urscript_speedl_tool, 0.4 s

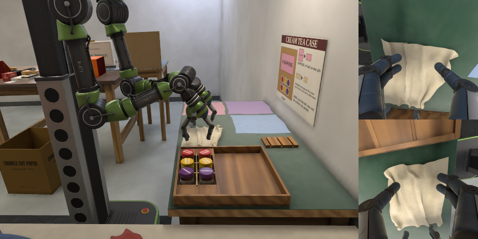R 57 438 946, 0 100 -1, -99 0 13, 71, tips 0 -45 146, 12 44 147, -12 43 146. L 94 438 1118, 0 100 0, 100 0 -1, 64, tips 0 41 146, 12 -40 147, -12 -41 147. Base. Camera 487, -2 35 93, 100 5 0

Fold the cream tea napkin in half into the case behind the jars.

speedl(in_tool([0.006, 0.055, 0.027, 0.00, 0.00, 0.00]), a=5) # right
rq_move(161) # right
set_thumb([0.000, 0.030, -0.005]) # right
set_index([0.000, -0.024, -0.002]) # right
set_middle([0.000, -0.024, -0.002]) # right
speedl(in_tool([0.005, -0.076, 0.019, 0.00, 0.00, 0.00]), a=5) # left
rq_move(162) # left
set_thumb([0.000, -0.012, 0.000]) # left
set_index([0.000, 0.009, 0.000]) # left
set_middle([0.000, 0.009, 0.000]) # left
set_base([0.000, 0.000, 0.000])
